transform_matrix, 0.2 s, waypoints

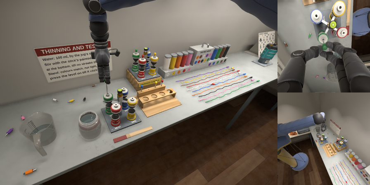R 829 -271 267, -3 2 -100, -86 51 4, 0, tips 0 -13 175, 15 14 178, -15 -4 173. Base. Camera 280 45 695, 53 -57 -63, -69 -72 7
matrix: -0.510 -0.860 -0.035 0.829 -0.860 0.510 0.015 -0.271 0.004 0.038 -0.999 0.267; gripper: 0.000; thumb: 0.000 -0.013 0.175; index: 0.015 0.014 0.178; middle: -0.015 -0.004 0.173
base: 0.000 0.000 0.000

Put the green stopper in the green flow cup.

matrix: -0.510 -0.860 -0.035 0.829 -0.860 0.510 0.015 -0.270 0.004 0.038 -0.999 0.250; thumb: 0.000 -0.003 0.172; index: 0.015 -0.005 0.170; middle: -0.015 -0.004 0.172
